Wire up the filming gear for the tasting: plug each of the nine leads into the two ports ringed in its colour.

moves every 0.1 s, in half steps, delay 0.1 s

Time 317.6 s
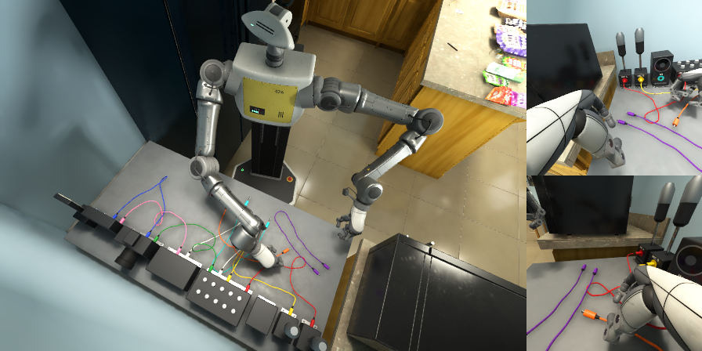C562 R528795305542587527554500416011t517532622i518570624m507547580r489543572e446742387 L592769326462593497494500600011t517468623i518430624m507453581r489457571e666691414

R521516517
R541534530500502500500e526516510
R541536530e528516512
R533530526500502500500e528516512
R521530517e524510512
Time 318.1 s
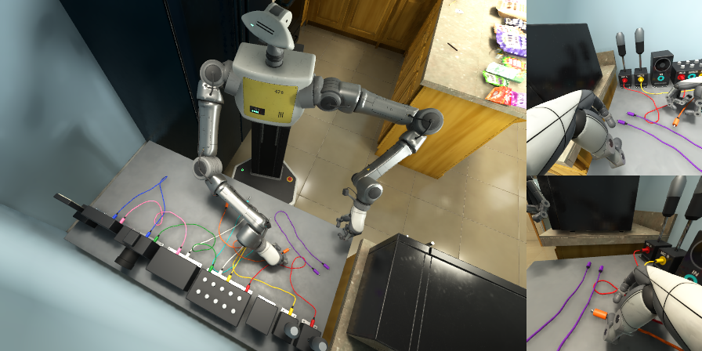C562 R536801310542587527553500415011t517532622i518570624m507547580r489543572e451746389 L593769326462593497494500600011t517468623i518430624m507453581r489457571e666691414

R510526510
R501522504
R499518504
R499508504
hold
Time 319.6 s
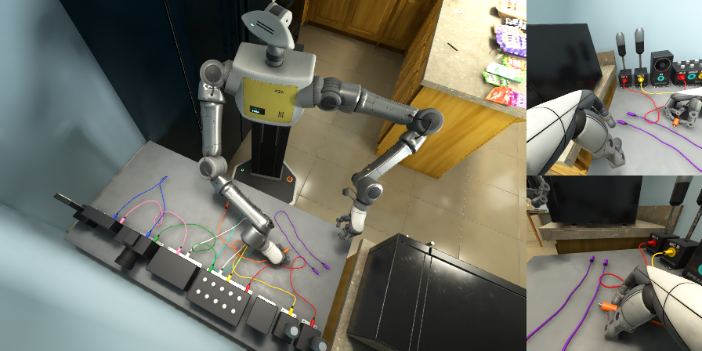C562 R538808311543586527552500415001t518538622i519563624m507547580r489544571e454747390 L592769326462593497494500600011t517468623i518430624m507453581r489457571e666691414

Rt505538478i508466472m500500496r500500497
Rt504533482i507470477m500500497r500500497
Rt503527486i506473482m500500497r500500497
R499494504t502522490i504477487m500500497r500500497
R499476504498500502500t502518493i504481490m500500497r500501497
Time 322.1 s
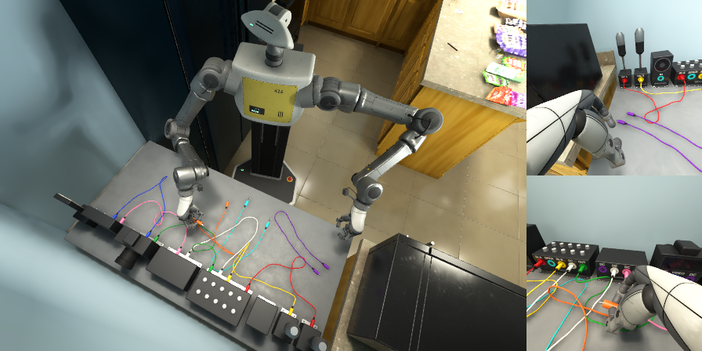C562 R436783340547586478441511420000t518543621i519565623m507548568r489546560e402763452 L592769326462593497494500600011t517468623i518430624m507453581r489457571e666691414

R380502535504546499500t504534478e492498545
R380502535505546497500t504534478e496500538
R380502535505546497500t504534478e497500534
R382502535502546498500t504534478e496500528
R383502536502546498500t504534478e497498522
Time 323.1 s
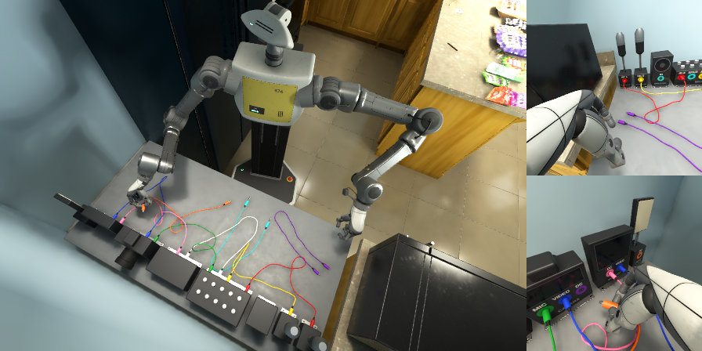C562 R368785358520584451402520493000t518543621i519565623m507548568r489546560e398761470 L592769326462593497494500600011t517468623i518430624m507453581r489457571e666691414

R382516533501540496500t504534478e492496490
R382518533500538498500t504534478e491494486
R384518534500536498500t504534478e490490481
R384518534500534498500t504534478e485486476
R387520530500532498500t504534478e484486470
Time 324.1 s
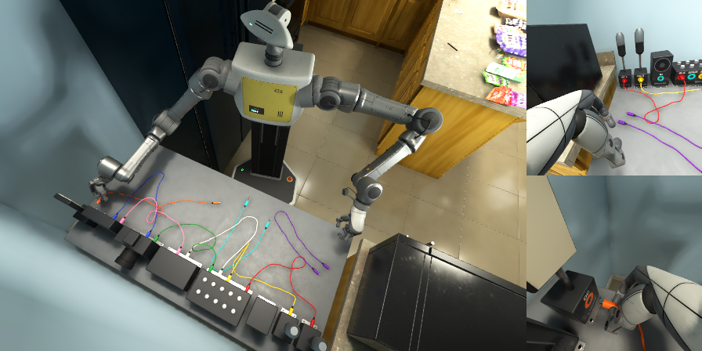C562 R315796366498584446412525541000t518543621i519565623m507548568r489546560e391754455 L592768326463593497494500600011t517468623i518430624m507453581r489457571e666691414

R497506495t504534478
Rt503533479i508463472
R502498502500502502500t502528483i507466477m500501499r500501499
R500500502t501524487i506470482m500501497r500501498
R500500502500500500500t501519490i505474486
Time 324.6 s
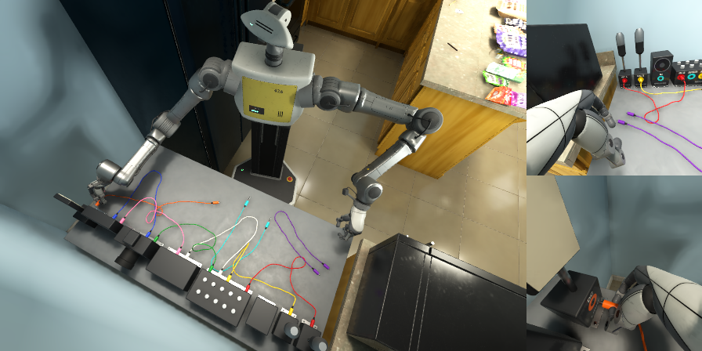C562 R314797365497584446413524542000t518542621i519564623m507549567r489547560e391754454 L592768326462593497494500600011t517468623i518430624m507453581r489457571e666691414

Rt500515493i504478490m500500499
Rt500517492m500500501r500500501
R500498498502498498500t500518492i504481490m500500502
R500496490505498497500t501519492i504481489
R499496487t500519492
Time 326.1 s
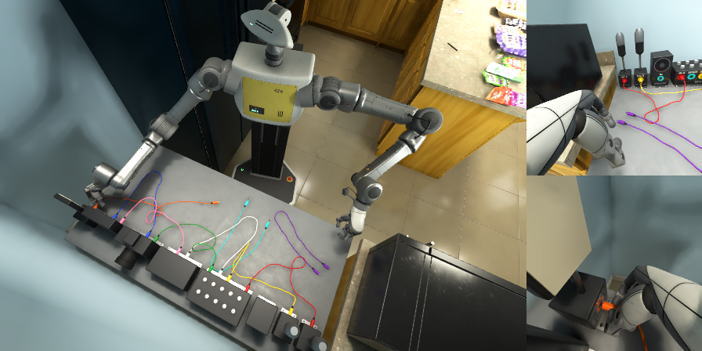C562 R313797361499585448413524542000t518540622i519562623m507548567r489547560e390752448 L592768326462593497494500600011t517468623i518430624m507453581r489457571e666691414

R501498494t505538476i509465470
R497498487t504538477
R494498482t504537477
R493498484t504536477
R495496487t504536478i509463472
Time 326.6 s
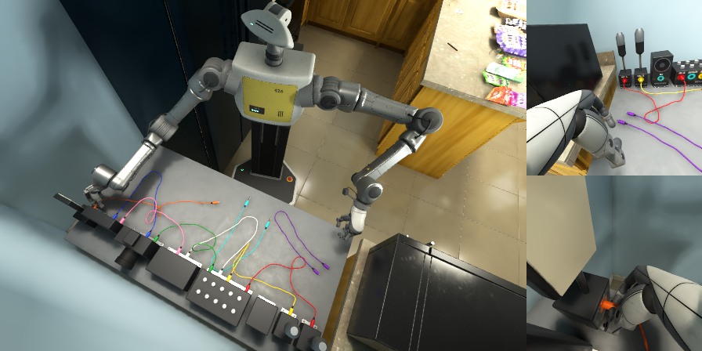C562 R312797360499585448413524542000t518541621i519563622m507548567r489547560e390751446 L592768326462593497494500600011t517468623i518430624m507453581r489457571e666691414

Rt504536477
Rt505536477
Rt505536477
Rt505536477
R496496491t505536477
R498496498t505536477
R502498502t505536477i509463472
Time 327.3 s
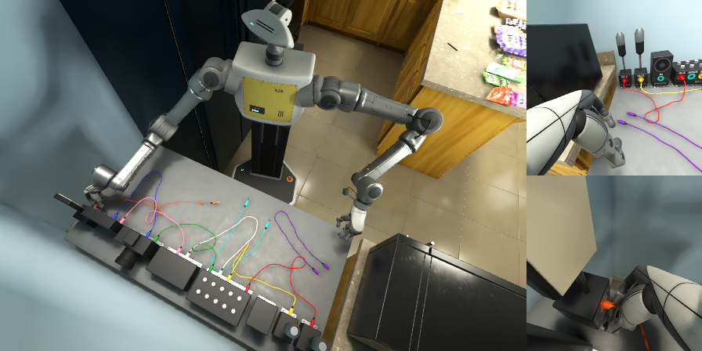C562 R312797360499585448413524542000t518542621i519564622m507548567r489547560e390751446 L592768326462593497494500600011t517468623i518430624m507453581r489457571e666691414

R503498505t505536477
Rt505535477
R501498504t505535477
Rt504531481i508465476r500500499
Rt503527485i507469481m500501498r500501498
Rt502522489i505473485
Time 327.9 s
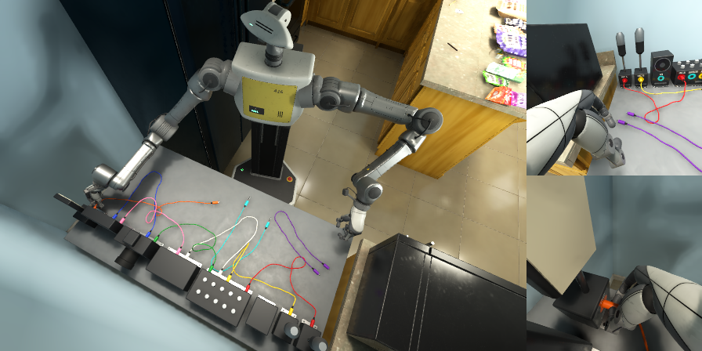C562 R313797360499585447412524542000t518542621i519564622m507548567r489547560e390752447 L592769326462593497494500600011t517468623i518430624m507453581r489457571e666691414

Rt501512495i503485494m500500499r500500499
Rt500501500i500500499m500499501r500500501
R503498503498500502500t500500499i499501499m500499502
Ri499501499
R502500502500500500500t500500499i500500499
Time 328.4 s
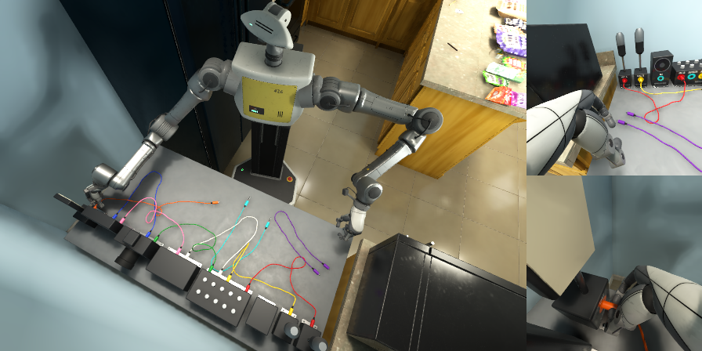C562 R313797360498585447412524542001t518540622i519566623m507548567r489548560e390752448 L592768326462593497494500600011t517468623i518430624m507453581r489457571e666691414

Ri500500499
Rt499496500i499504500
Ri499504500
R505482507t499496500
R515454518t499496500i500501500m500499504r500498504e488496524
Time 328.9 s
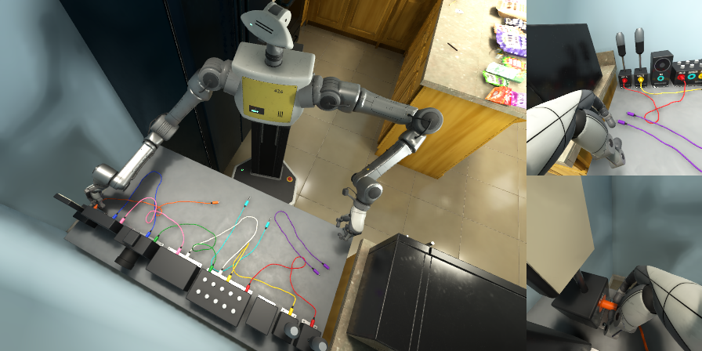C562 R313797361498585447412524542006t517537621i518570623m507548568r489548560e390752447 L592768326462593497494500600011t517468623i518430624m507453581r489457571e666691414

R531438527502492500500i500499501m500498507r500498505
R554442533505476503500m500498508r500496507
R574452529507464506500t500498501m500500507r500498507
R589460524508454508500m500501505
R599466516508448508500m500501504r500500504e492494572
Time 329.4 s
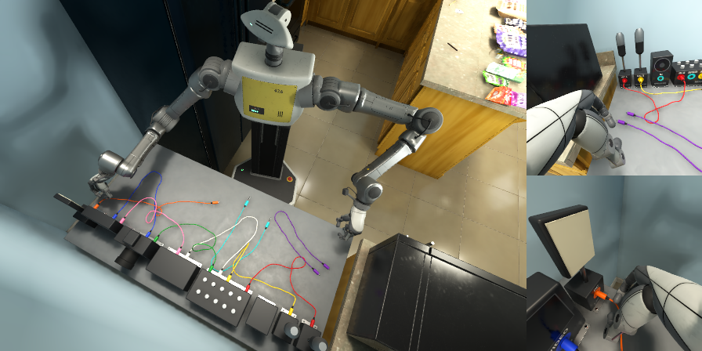C562 R327783367505587451405519525009t517533622i518569624m507546577r489544568e389753461 L592768326462593497494500600011t517468623i518430624m507453581r489457571e666691414

R603466509506444510500e490486565
R605466505506440512500e487482559
R606466503505440513500e487478550
R604464503503442513500e487476542
R602464504502446511500e485476538
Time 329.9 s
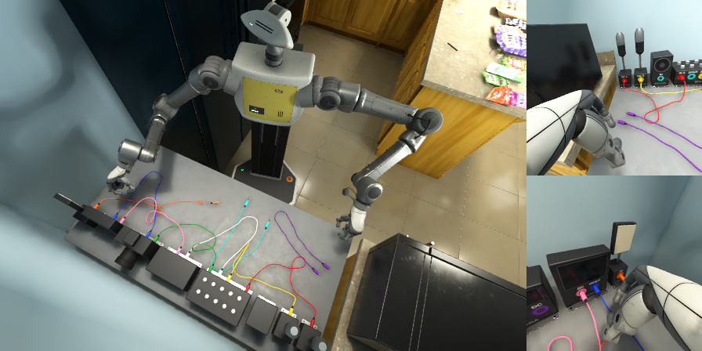C562 R358773369517592464405506470010t517532622i518569624m507547580r489544571e386748481 L592768326462593497494500600011t517468623i518430624m507453581r489457571e666691414

R595470507500454508500e487480530
R583474506499464506500e491484521
R558480507499476504500
R528490504
hold
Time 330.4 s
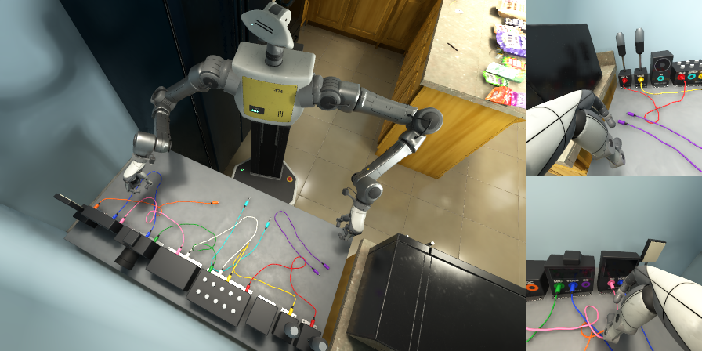C562 R376768370520593469416500445010t517532622i518569624m507547580r489544571e385745486 L592768326462593497494500600011t517468623i518430624m507453581r489457571e666691414

hold
hold
B500500505
B501500518
B502500535
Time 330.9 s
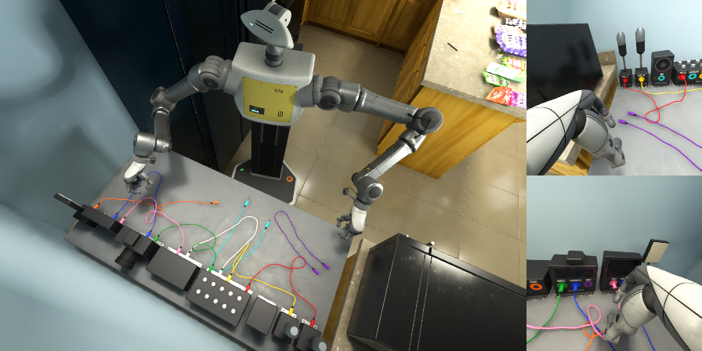C562 R378768366522593469418500443010t517532622i518569624m507547580r489544571e384745483 L595768328463593496491500600011t517468623i518430624m507453581r489457571e667691418

B503500550
B503501559
B503501559
B503500552
B502500540
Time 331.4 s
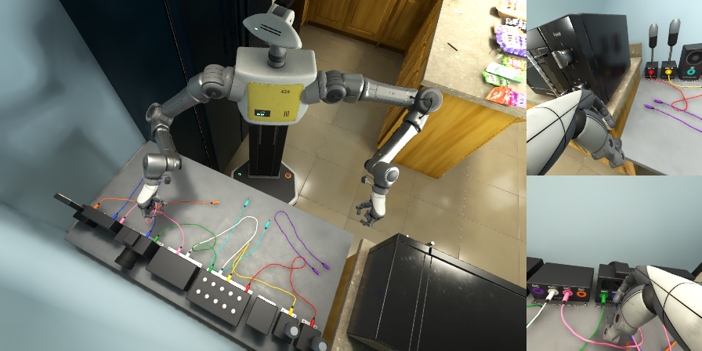C562 R403768338527593475431500427010t517532622i518569624m507547580r489544571e385745453 L624769344464593489471500596011t517468623i518430624m507453581r489457571e675691447

B501500523
hold
hold
hold
hold
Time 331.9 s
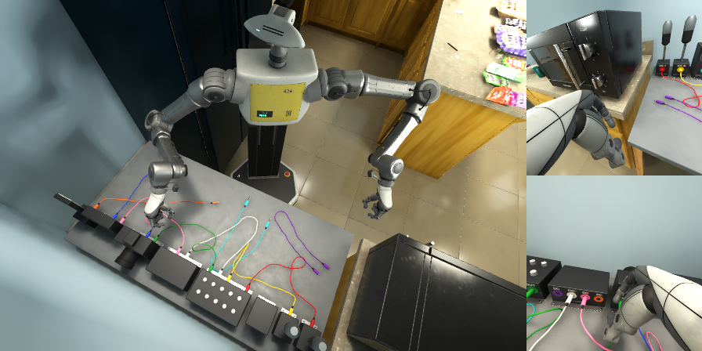C562 R408768333528593476434500425010t517532622i518569624m507547580r489544571e386745448 L628768349465593487467500595011t517468623i518430624m507453581r489457571e676691453

hold
R521518527498484498500
R543536555497468495500
R557544574495454493500
R565548584495442493500
R567552585496434491500
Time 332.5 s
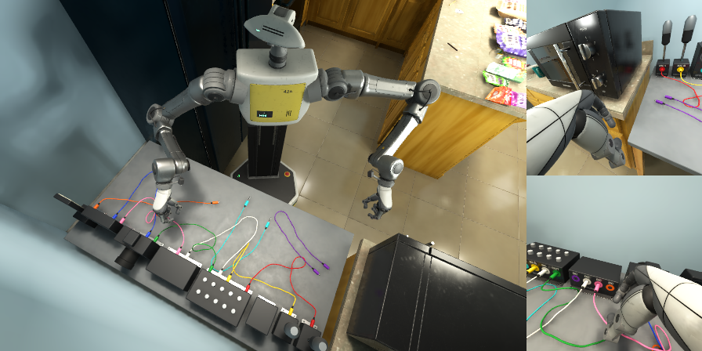C562 R419776345537591483457500410010t517532622i518569624m507547580r489544571e384741464 L628768349464593487468500595011t517468623i518430624m507453581r489457571e676691453

R568554583497432487500
R561554575499440487500
R553554565500450490500
R540548550502462492500
R528538539501474494500
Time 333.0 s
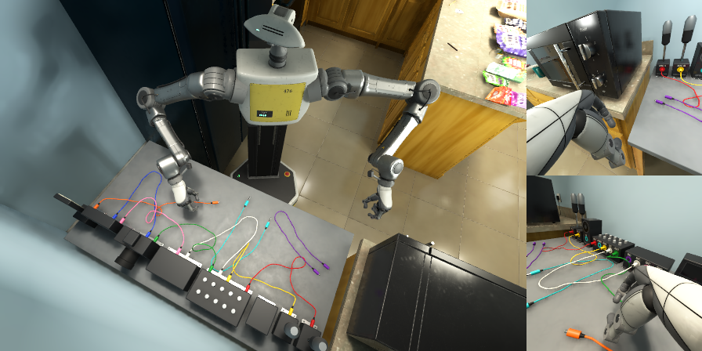C562 R435789364548588503506500400010t517532622i518569624m507547580r489544571e377728468 L628768348464593488468500595011t517468623i518430624m507453581r489457571e676691453

R516520522500486498500
hold
R501500504
hold
R503502503
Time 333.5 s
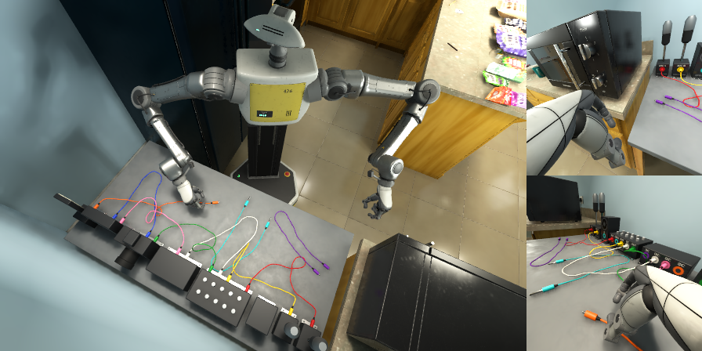C562 R439794370549587509518500402010t517532622i518569624m507547580r489544571e375724466 L628768348464593488468500595011t517468623i518430624m507453581r489457571e676691453

R523518505500502498500
R543534510500506498500
R544536512498506500500
R537532510498504500500
R523530507500504500500
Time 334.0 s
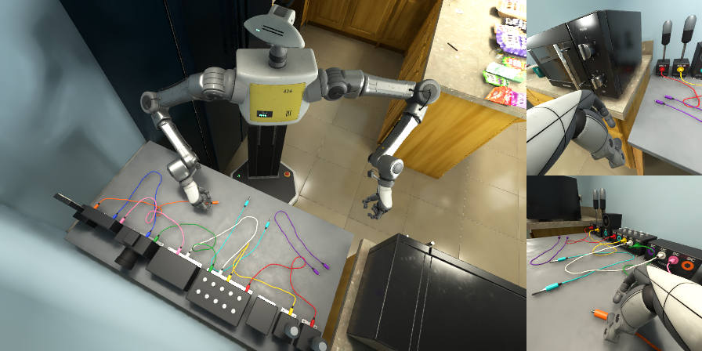C562 R447800371550586508515500401010t517532622i518569624m507547580r489544571e382736470 L628768348465593488468500595011t517468623i518430624m507453581r489457571e676691453

R511528505
R505524503
R500518502
R500508502
R500502502
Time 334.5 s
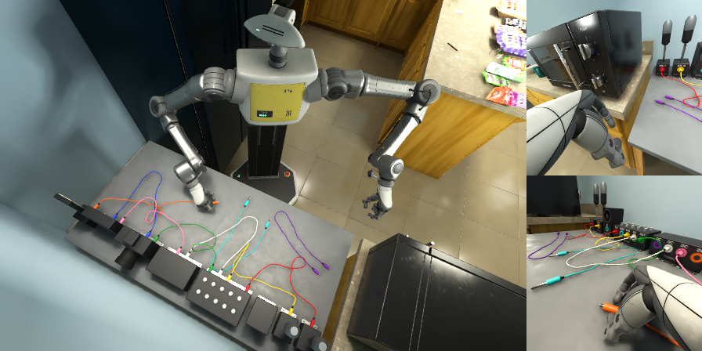C562 R450808372550586507514500401010t517532622i518569624m507547580r489544571e387742471 L628769348464593488468500595011t517468623i518430624m507453581r489457571e676691453

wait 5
R500500500
hold
R500500502
hold
Rt500502500i500498500
R500500502500500498500t501505500i501495500
hold
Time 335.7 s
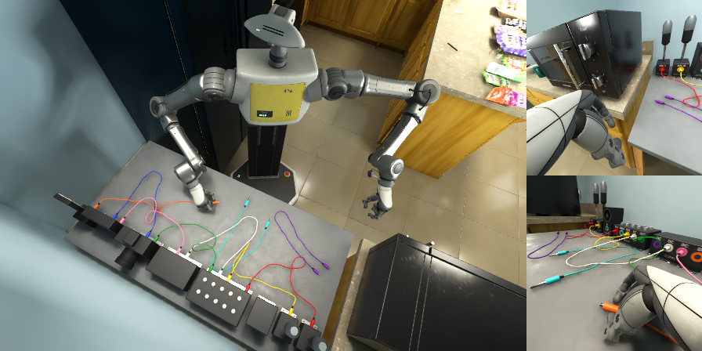C562 R450808371550586507514500401009t517533622i518569624m507547580r489544571e387743471 L628769348464593487468500595011t517468623i518430624m507453581r489457571e676691453

Rt501505500i501495500
Rt501505500i500495500
Rt500501500i499500500
Rt501515494i502486492m500500499r500500499
Rt503529485i506473481m500500496r500500497
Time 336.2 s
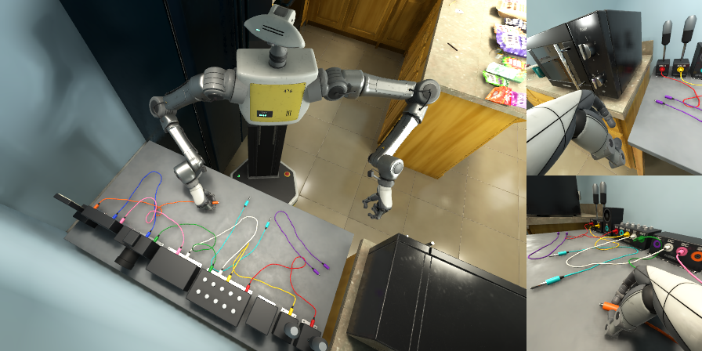C562 R450808371550586507514500401002t517538623i519564624m507547580r489544571e387743471 L628768348464593487468500595011t517468623i518430624m507453581r489457571e676691453

Rt505534480i508469476
Rt503529485i506473482m500500496r500500497
Rt503524489i505478487m500500497r500500497
Rt501519492i503482491m500500497r500500497
Rt501518493i503483492m500500497r500500497
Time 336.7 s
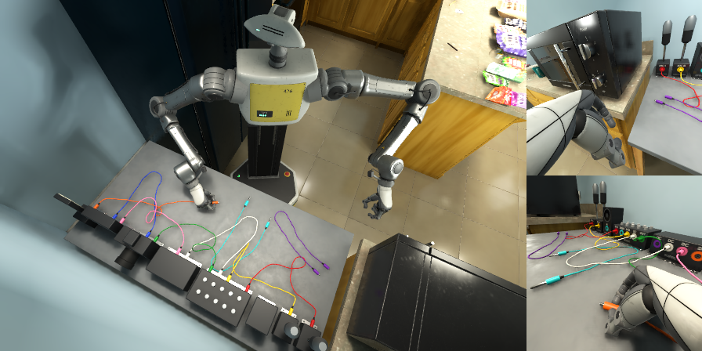C562 R450808371550586507514500401000t518540621i519562622m507547574r489544567e387743471 L628768348464593488468500595011t517468623i518430624m507453581r489457571e676691453

R498496502t501518492i503483491m500500497r500501497
R498478502t501519492m500500497r500501497
R498460500498502500500t502519492m500500497r500501497
R495448497500512500500t502519492m500500497
R490442492504522501500t502519492m500501498r500501498
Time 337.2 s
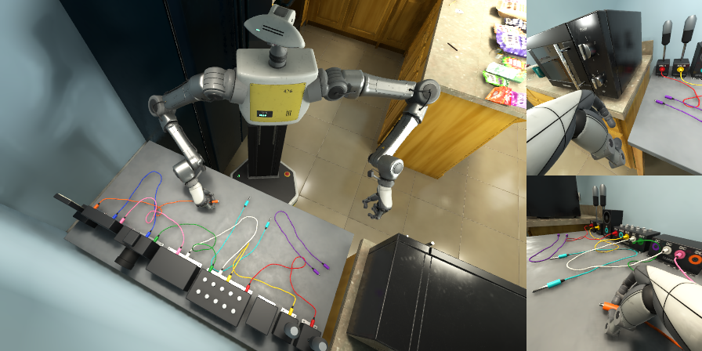C562 R450802371550586506512500401000t518539622i519562623m507547570r489545562e387741473 L628769348464593488468500595011t517468623i518430624m507453581r489457571e676691453

R484444482506534501500t502521491i504481489
R477446472508546500500t503525488i505478486r500502499
R469452466509556498500t503529485i506474483
R464460459509562498500t504532482i507471479
R463472455511564498500t505535479i508469476
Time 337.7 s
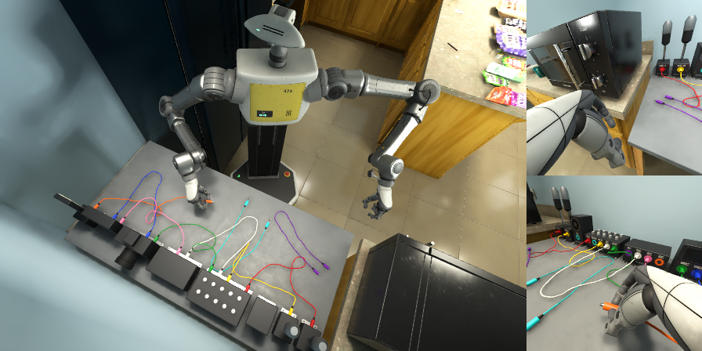C562 R444788364551586491471507404000t518540622i519562623m507548568r489547560e400755476 L628768349464593487468500595011t517468623i518430624m507453581r489457571e676691453

R463482453511564496500t505538476i508466472
R463488453510564494500t505538476
R463494453508564493500t505537476
R463498453508564493500t505536477e567548429
R465500453508564493500t505536477e563540422
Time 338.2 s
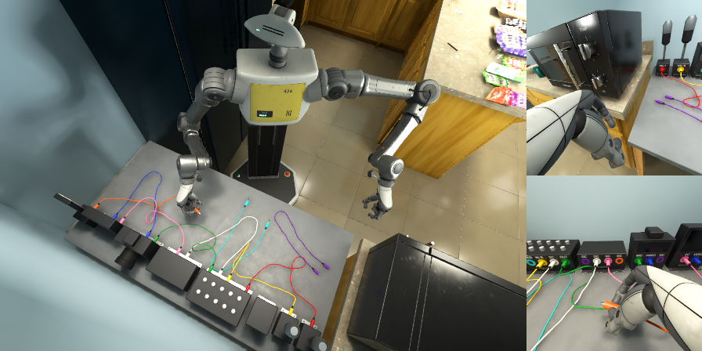C562 R433784350544584469423518439000t518542621i519564622m507548568r489547560e418770461 L628769348464593488468500595011t517468623i518430624m507453581r489457571e676691453

R465504453506566493500t504535477i508464472e565536418
R464506451504566493500t504535477e566530416
R464512451504564491500t504535477e562520413
R464518449502564490500t504535477e560514413
R464526449500562492500t504535477e556508416
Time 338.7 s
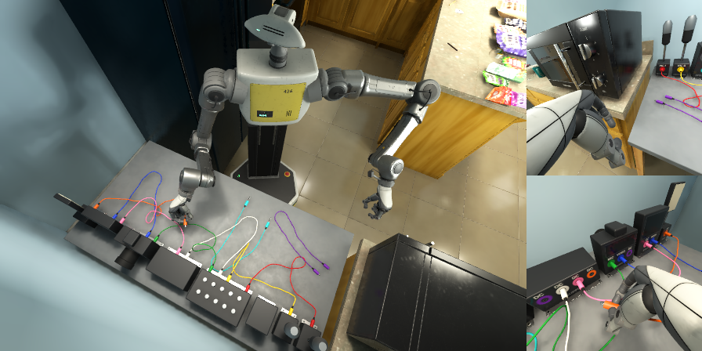C562 R422786336527583451404528494000t518542622i519564622m507548568r489547560e435777439 L629769348464593487467500595011t517468623i518430624m507453581r489457571e676691453

R464532449500560492500t504535477e551500419
R470534452499552494500t504535477e543494428
R475534456499544496500t504535477e520490439
R479532458498526498500t504535477e501488451
R480528463500512498500t504535477e496490464
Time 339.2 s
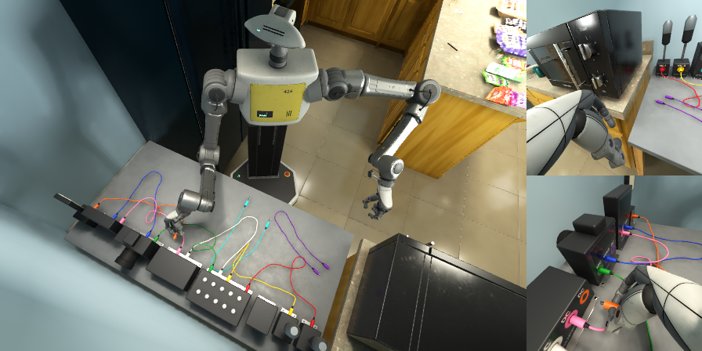C562 R413795323507581442414534538000t518542622i519564622m507548568r489547560e442776422 L629769348464593488468500595011t517468623i518430624m507453581r489457571e676691453

R486518479t504535477
Rt504535477
Rt504534478i508465474m500501499
Rt503529483i507468479m500501498r500500499
Rt502524486i506472483m500501497r499501498
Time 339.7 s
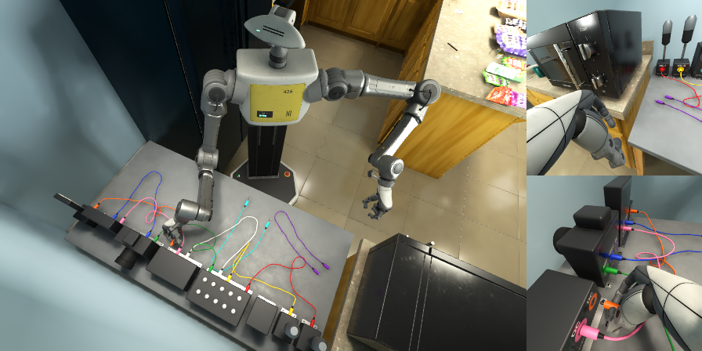C562 R411798319505581442416535541000t518542622i519564622m507549568r489547560e442775420 L628769349464593487468500595011t517468623i518430624m507453581r489457571e676691453

R497498497500498500500t501520490i505477488
R495496493502496498500t500516492i503481491
R496494491502496498500t501517492m500500501
R496494491502496498500t501517492i503482490r500500501
Rt501518491
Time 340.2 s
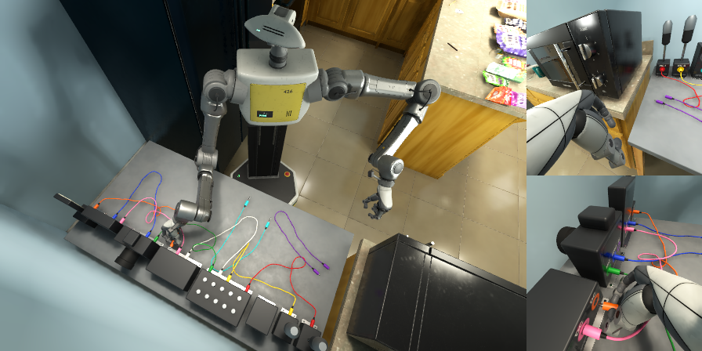C562 R410797317507582444415535539000t518540622i525562623m507549566r488547559e441774417 L628769348464593488468500595011t517468623i518430624m507453581r489457571e676691453

Rt501518491m500499501
R498498502t501518492r501499501
Rt501518492i503483491
Rt501518492
R497500503500498500500t501518492
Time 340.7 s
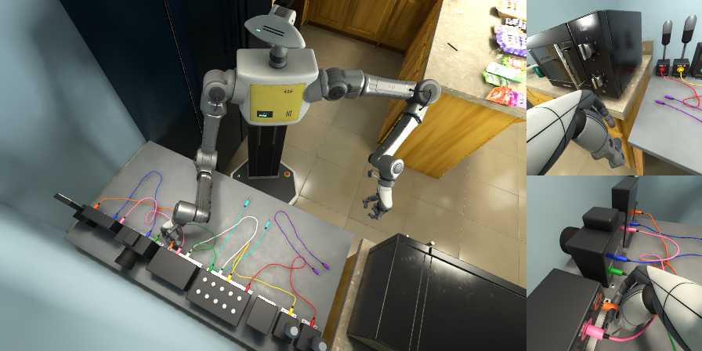C562 R410797316508582444415535539000t518540622i523562623m507548567r489547560e440774417 L628769348464593488468500595011t517468623i518430624m507453581r489457571e676691453

R495502505t502519491
R493502503t502519491
R494500499t502519491
R495498495t503519491
R495498495
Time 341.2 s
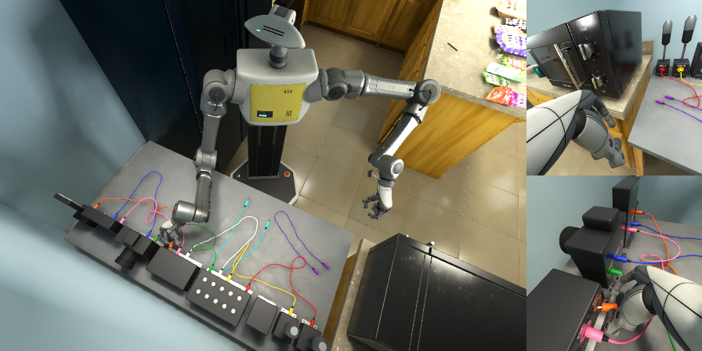C562 R409797316509582444414535538000t518540622i528560623m507548567r489546560e440774417 L628769348464593487468500595011t517468623i518430624m507453581r489457571e676691453

R495500493
R494498490t504522488i495482489m500500501
R494498490t505526486i496479487
R493498492t506530482i498475483
R495500497498500500500t507533481i504471479
